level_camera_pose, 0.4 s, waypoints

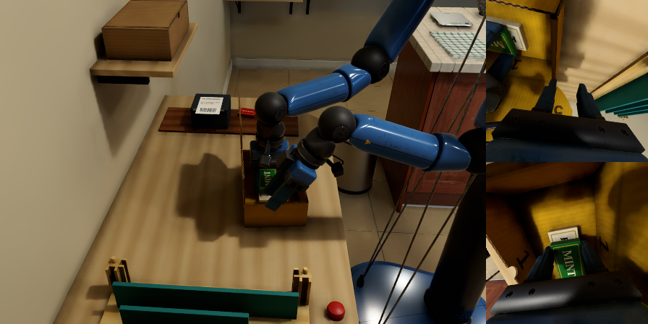R 64 713 919, 1 100 0, -100 1 -2, 53. L 63 637 773, -56 83 -2, 3 0 -100, 40. Base. Camera 755, 0 57 82, 100 0 0
R516678480501600500400501498053 L516659443444583498503500400040 B500500500

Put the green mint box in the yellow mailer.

R516679480500600500400500498051
